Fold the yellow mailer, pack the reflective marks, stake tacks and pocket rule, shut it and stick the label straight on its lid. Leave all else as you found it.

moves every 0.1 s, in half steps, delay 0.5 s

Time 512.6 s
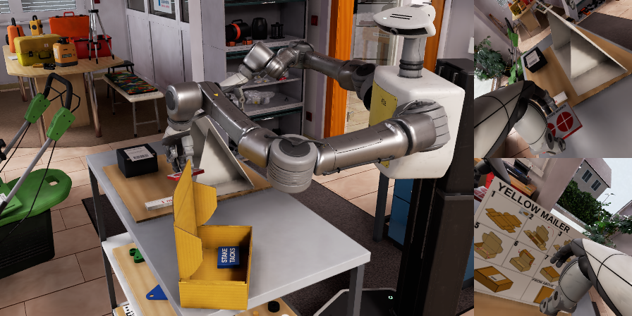C523 R489626633493600499402493484074t511506634i526597636m507596635r489543571e561593717 L462637539514596476551472419052t512490634i525421635m507421635r489454560e525606479

L572466426502468499500t501477497
L572474421506466504500t501477497
L568484418510464508500t501478497
L557500413512466512500t501478497
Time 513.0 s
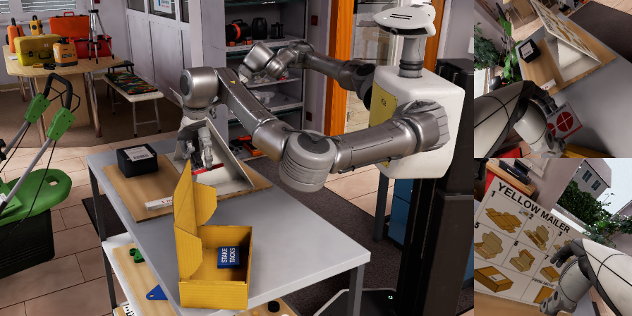C523 R489626633493600499402493484074t511506634i526597636m507596635r489543571e561593717 L476627523522592468553461425052t512490634i525421635m507421635r489454560e532599467

L543518410513468514500t501477497
L522538413511468515500t501477498
L502552418510468517500t501477498
L487562423508468518500t501477498
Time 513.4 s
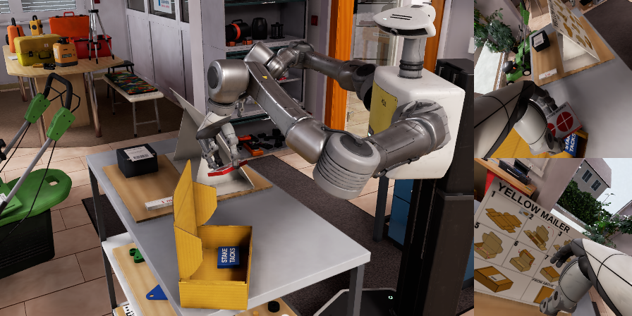C523 R489626633493600499402493484074t511506634i526597636m507596635r489543571e561593717 L492620507525594476570465438052t512490634i525421635m507421635r489454560e547593449

L478566427506468519500t501477497
L469572428506468519500t501477497
L462576432504468518500t501477497
L458582436502468514500t501477497
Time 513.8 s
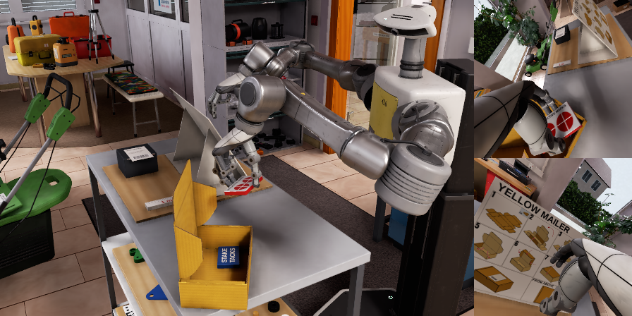C523 R489626633493600499402493484074t511506634i526597636m507596635r489543571e561593718 L500624489518598490587480454052t512490634i525421635m507421635r489454560e572592432

L457586440501472511500t501478497
L467592460501482506500t501478497
L480594480t501478497
L490590493499498503500t501477498
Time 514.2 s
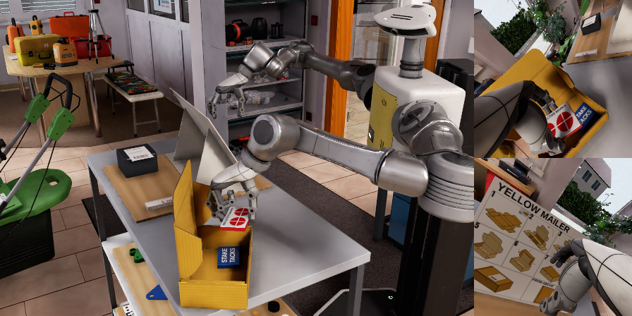C523 R489626633493600499402493484074t511506634i526597636m507596635r489543571e561593718 L495638473506600499597494475052t512490634i525421635m507421635r489454560e589593426

L496584500t501477498i500510499
L497570503t500477498e516520497
L497550503t500483499i499507499m499508498
Lt500494499i499503499m500503499
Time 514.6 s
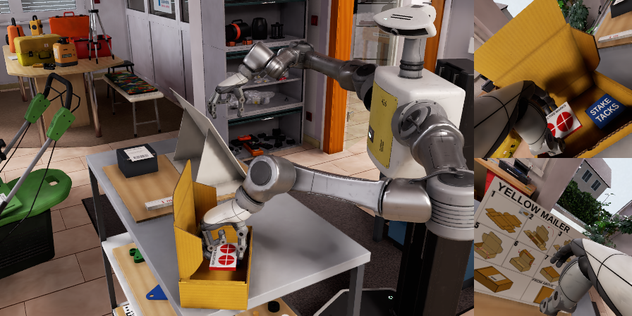C523 R489626633493600499402493484074t511506634i526597636m507596635r489543571e561593718 L487656462499600501600501492052t512490634i525421635m507421635r489454560e591601425

Lt500499500i499500499m500501500
Lt500500499m501500500
Lt500499500i500499500
Lt500499500m500499500
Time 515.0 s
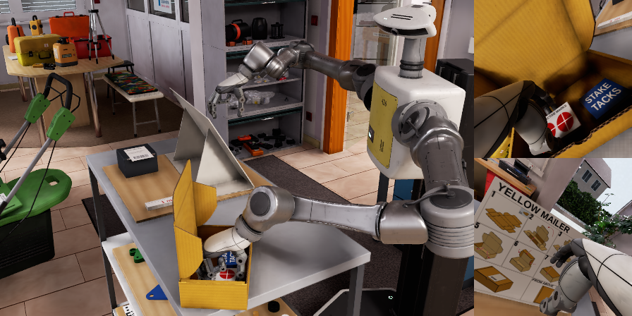C523 R489626633493600499402493484074t511506634i526597636m507596635r489543571e561593718 L487671462498600500600502492052t512490634i526421636m507421635r489454560e590610425

Lt500501500i500497500m499497500
Lt499504500i500492500m499491499r500501503
Lt499505500i500489500m499485499r501502506
Lt500503500m500490499r501503507
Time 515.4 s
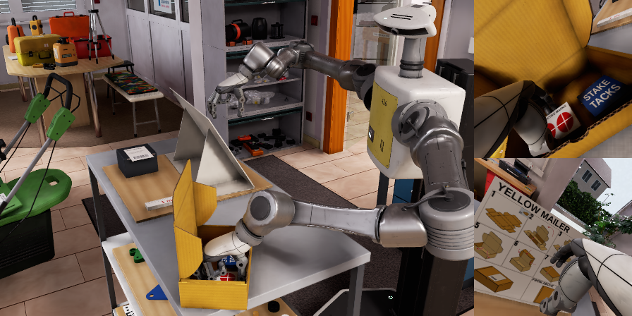C523 R489626633493600499402493484074t511506634i526597636m507596635r489543571e561593718 L487673462498600500600502492056t512492633i525420635m507420636r489454560e590611425

Lm500496500r501502507
Lt500499500r500501505
Lt500499501r500500504
hold
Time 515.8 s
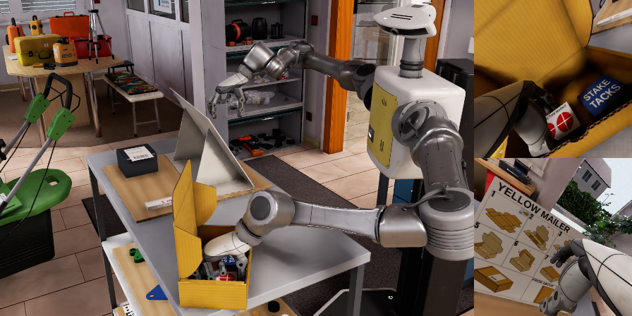C523 R489626633493600499402493484074t511506634i526597636m507596635r489543571e561593718 L487673462498600500600502492064t511494633i525414635m507415635r489454561e590611425

Lt500499500
Lt500498500
hold
L496496502t500498500
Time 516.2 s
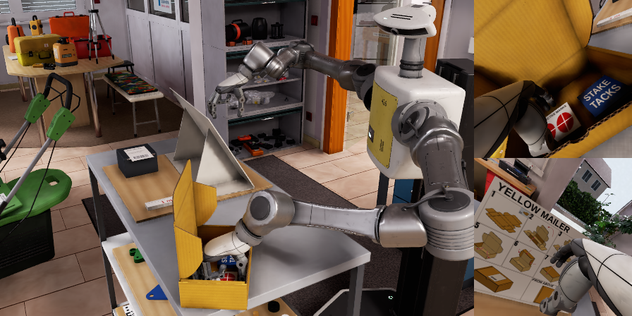C523 R489626633493600499402493484074t511506634i526597636m507596635r489543571e561593718 L487673462498600500600502492072t511496633i526408635m507407635r490457570e590611425

L496456502
L500416504500502500500
L514402516500508500500i500501500
L531414530500516500500t500495500i500504500m500503500r500500499
L548442546499528498500t500499500i500501500m500501500r499500500
L559468563499536498500t501496500i500501500m500502500
L561486576502538499500t500496500i500502500m500502500
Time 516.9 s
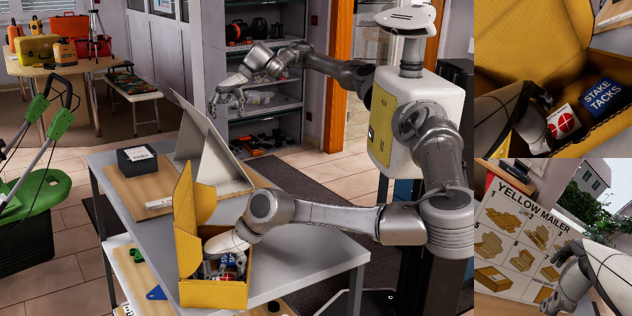C523 R489626633493600499402493484074t511506634i526597636m507596635r489543571e561593718 L487669462498600500600502492069t511493634i526408635m507408635r490457571e590609425

L560496585501540497500t500499500i500501500m500501500
L550504591501540497500t500499500i500501500r501500500
L539508596501540497500t500495500i500503500m500503500r501500499
L521510600501540497500t500499500i500501500m500501500r501500500
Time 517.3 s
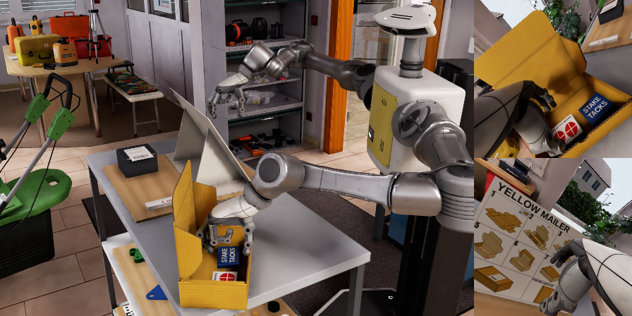C523 R489626633493600499402493484074t511506634i526597636m507596635r489543571e561593718 L493651467498600500598502481064t512490634i526410635m507409635r489457571e595596424

L503510602501540497500t500497500i500502500m500502500
L480512601502540499500t500500499r500500501
L463510598502540499500t500499500m500501500
L449508591502538499500t500497500i500502500m500501500e418538533
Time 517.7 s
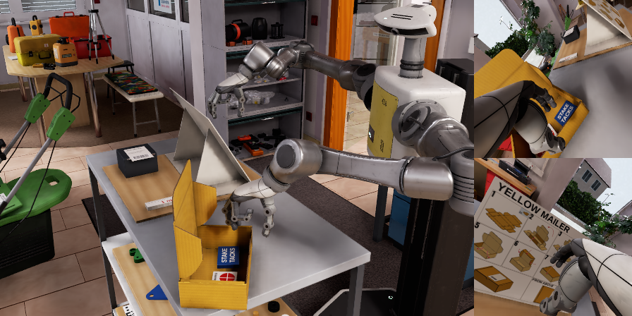C523 R489626633493600499402493484074t511506634i526597636m507596635r489543571e561593717 L506648483498600500589502454061t512488634i526411635m507410635r489457571e599591424

L437506584502536499500t500492500i500504500m500504500r500499497
L427506577500532500500t500499500i500500501m501500500r499500500
L419506572500524500500i500499500m500501500
L413506570500512500500r500500502
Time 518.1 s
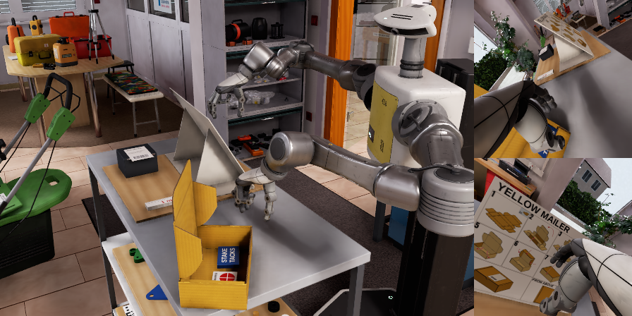C523 R489626633493600499402493484074t511506634i526597636m507596635r489543571e560593717 L508650504498600500572502430056t513485634i526413635m506412635r490457571e585602426

L408506568501504502500
L405508565t500501500
L404508564
L403508562
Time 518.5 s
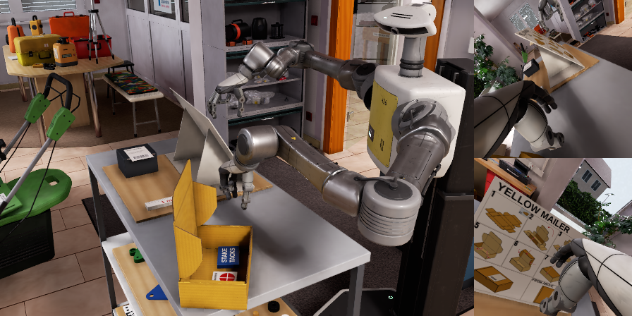C523 R489626633493600499402493484074t511506634i526597636m507596635r489543571e560592717 L496651522499600501551501414049t514480634i525416635m507415635r489456570e563611437

L403510562
L403514562
L405520561
L409532561
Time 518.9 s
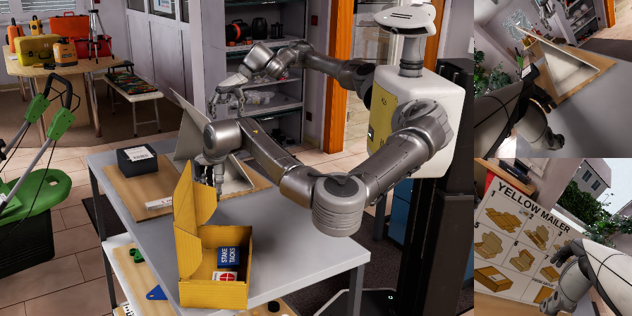C523 R489626633493600499402493484074t511506634i526597636m507596635r489543571e560592717 L477652536500600501545501411053t513483634i526414635m507415635r489456572e544616453

L419542554
L450532534
L479514512
hold
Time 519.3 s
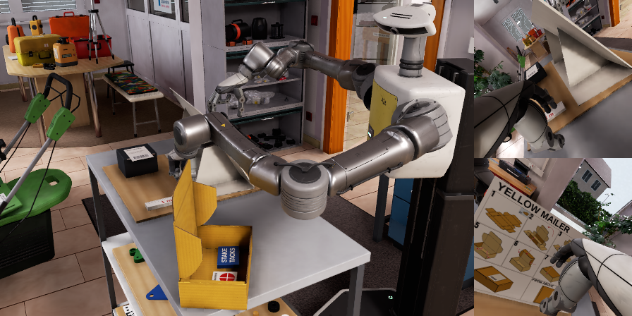C523 R489626633493600499402493484074t511506634i526597636m507596635r489543571e560592717 L457653549500600501545501411053t513484634i526414635m506415635r489456572e530617473

hold
hold
hold
L494504501
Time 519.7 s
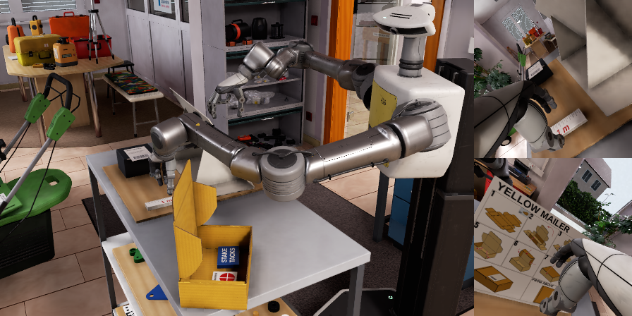C523 R489626633493600499402493484074t511506634i526597636m507596635r489543571e560592717 L442659560500600501545501411053t513484634i526414635m506415635r489456572e522618492

L494504501
hold
hold
L495528502
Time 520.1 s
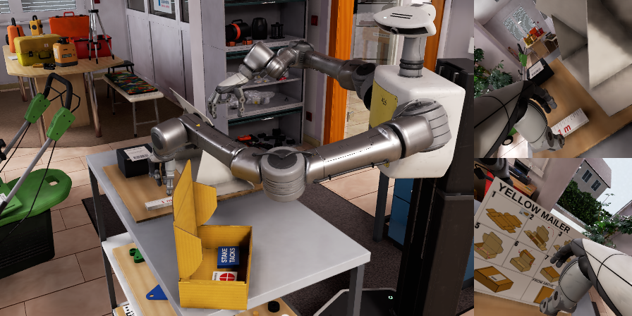C523 R489626633493600499402493484074t511506634i526597636m507596635r489543571e560592717 L442659560499600501545502411053t513484634i526414635m506415635r489456572e522618492

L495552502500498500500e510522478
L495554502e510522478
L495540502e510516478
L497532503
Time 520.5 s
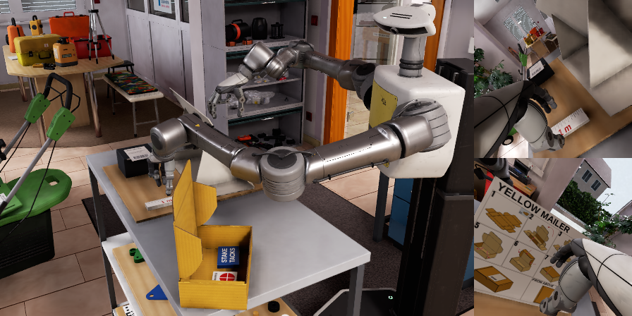C523 R489626633493600499402493484074t511506634i526597636m507596635r489543571e560592717 L442660560499600501545502411053t513484634i526414635m506415635r489456572e522618492

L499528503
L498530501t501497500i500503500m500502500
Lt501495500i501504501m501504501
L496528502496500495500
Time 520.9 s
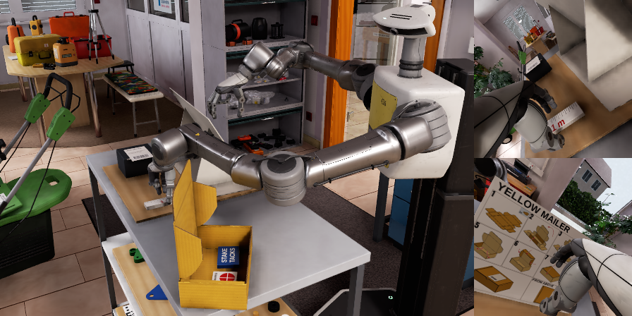C523 R489626633493600499402493484074t511506634i526597636m507596635r489543571e560593717 L441668560499600501546502411053t513484634i526414635m506415635r489456572e523621492

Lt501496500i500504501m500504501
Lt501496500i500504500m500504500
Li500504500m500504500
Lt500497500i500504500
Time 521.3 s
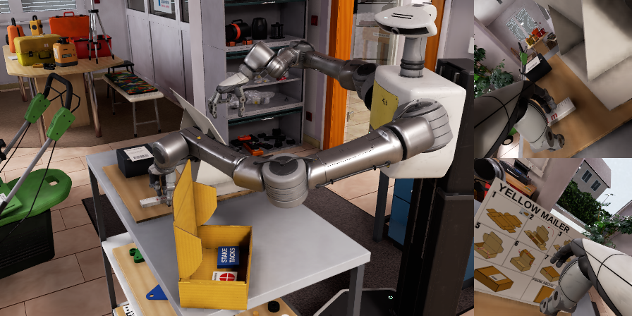C523 R490626633493600499402493484074t511506634i526597636m507596635r489543571e560593717 L441669561497600504546504411051t513483634i525415635m506416634r489456572e523623492

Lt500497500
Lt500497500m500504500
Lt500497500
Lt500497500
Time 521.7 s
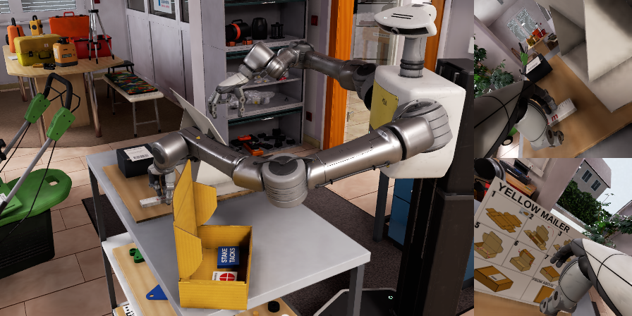C523 R489626633493600499402493484074t511506634i526597636m507596635r489543571e560593717 L441669561497600504547505412043t514477634i525418635m507418635r489456572e523623492

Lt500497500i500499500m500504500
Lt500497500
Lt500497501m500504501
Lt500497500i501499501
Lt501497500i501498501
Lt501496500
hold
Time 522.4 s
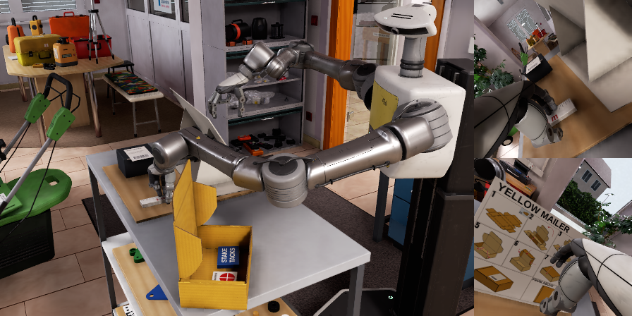C523 R489626633493600499402493484074t511506634i526597636m507596635r489543571e560593717 L441669561498600504547505412036t515471634i525418635m507421634r489456572e523623492

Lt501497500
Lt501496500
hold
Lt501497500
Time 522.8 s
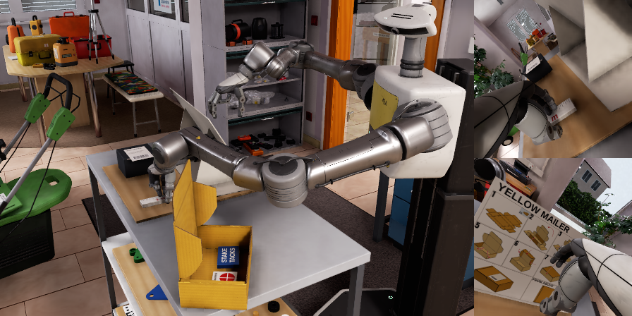C523 R489626633493600499402493484074t511506634i526597636m507596635r489543571e560593717 L441669561497600504546505412032t515468634i525418635m507421635r489456572e523623492

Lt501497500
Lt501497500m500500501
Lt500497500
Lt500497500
